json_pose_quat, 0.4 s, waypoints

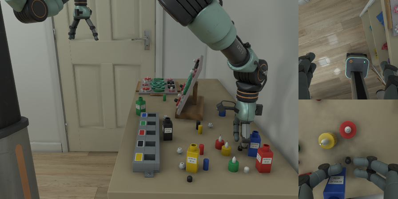R 256 -617 21, 0 0 -100, 97 23 0, 19, tips 0 -19 129, 12 17 130, -12 17 131. L 579 187 287, 0 0 -100, 0 -100 0, 126, tips 0 75 145, 12 -74 147, -12 -74 147. Base. Camera -510 -636 420, 87 37 -33, 39 -92 0
{"right": {"position": [0.256, -0.617, 0.021], "rotation": [0.002, 0.622, 0.783, 0.001], "gripper": 0.019, "thumb": [0.000, -0.019, 0.129], "index": [0.012, 0.017, 0.130], "middle": [-0.012, 0.017, 0.131]}, "left": {"position": [0.579, 0.187, 0.287], "rotation": [0.001, -1.000, 0.000, 0.001], "gripper": 0.126, "thumb": [0.000, 0.075, 0.145], "index": [0.012, -0.074, 0.147], "middle": [-0.012, -0.074, 0.147]}, "base": [0.000, 0.000, 0.000]}

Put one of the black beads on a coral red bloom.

{"right": {"position": [0.253, -0.617, 0.002], "thumb": [0.000, -0.019, 0.130]}}
